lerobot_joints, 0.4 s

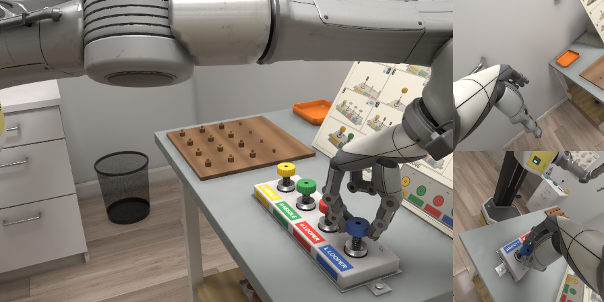R joints 92 59 -102 46 147 -104 -122, 653 -454 887, -1 -1 -100, -57 82 0, 21, tips 15 32 134, 26 69 135, 7 69 134, -11 44 68. L joints 62 77 -23 123 79 -98 55, 584 339 1087, 0 0 -100, -100 0 0, 104, tips 9 10 133, 25 -112 135, 6 -113 135, -11 -113 131. Torso joints 571. Base. Camera 381 -900 1222, 20 89 -41, 97 -24 -4
{"right_j1.pos": 92.2, "right_j2.pos": 59.1, "right_j3.pos": -102.1, "right_j4.pos": 45.8, "right_j5.pos": 146.5, "right_j6.pos": -103.6, "right_j7.pos": -122.0, "right_grip.pos": 20, "right_thumb_x.pos": 15.5, "right_thumb_y.pos": 31.8, "right_thumb_z.pos": 133.8, "right_index_x.pos": 25.8, "right_index_y.pos": 68.6, "right_index_z.pos": 135.0, "right_middle_x.pos": 6.7, "right_middle_y.pos": 68.7, "right_middle_z.pos": 134.5, "right_ring_x.pos": -10.6, "right_ring_y.pos": 43.8, "right_ring_z.pos": 67.7, "left_j1.pos": 62.1, "left_j2.pos": 77.3, "left_j3.pos": -23.2, "left_j4.pos": 123.3, "left_j5.pos": 78.7, "left_j6.pos": -97.8, "left_j7.pos": 55.0, "left_grip.pos": 100, "left_thumb_x.pos": 8.8, "left_thumb_y.pos": 10.0, "left_thumb_z.pos": 133.1, "left_index_x.pos": 24.9, "left_index_y.pos": -112.4, "left_index_z.pos": 134.9, "left_middle_x.pos": 6.5, "left_middle_y.pos": -112.6, "left_middle_z.pos": 135.3, "left_ring_x.pos": -11.3, "left_ring_y.pos": -113.3, "left_ring_z.pos": 131.3, "t1.pos": 571.4, "forward.pos": 0.0, "left.pos": 0.0, "turn_left.pos": 0.0}

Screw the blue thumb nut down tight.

{"right_j1.pos": 92.0, "right_j2.pos": 79.8, "right_j3.pos": -98.4, "right_j4.pos": 76.5, "right_j5.pos": 144.6, "right_j6.pos": -64.1, "right_j7.pos": -71.3, "right_grip.pos": 6, "right_thumb_x.pos": 16.5, "right_thumb_y.pos": 47.8, "right_thumb_z.pos": 128.9, "right_index_x.pos": 24.7, "right_index_y.pos": 62.1, "right_index_z.pos": 133.4, "right_middle_x.pos": 6.4, "right_middle_y.pos": 62.4, "right_middle_z.pos": 132.2, "right_ring_x.pos": -10.6, "right_ring_y.pos": 44.8, "right_ring_z.pos": 62.6, "left_j1.pos": 62.1, "left_j2.pos": 77.3, "left_j3.pos": -23.3, "left_j4.pos": 123.2, "left_j5.pos": 78.7, "left_j6.pos": -97.9, "left_j7.pos": 54.9, "left_grip.pos": 100, "left_thumb_x.pos": 8.8, "left_thumb_y.pos": 10.0, "left_thumb_z.pos": 133.1, "left_index_x.pos": 24.9, "left_index_y.pos": -112.4, "left_index_z.pos": 134.9, "left_middle_x.pos": 6.5, "left_middle_y.pos": -112.6, "left_middle_z.pos": 135.3, "left_ring_x.pos": -11.3, "left_ring_y.pos": -113.3, "left_ring_z.pos": 131.3, "t1.pos": 571.1, "forward.pos": 0.0, "left.pos": 0.0, "turn_left.pos": 0.0}
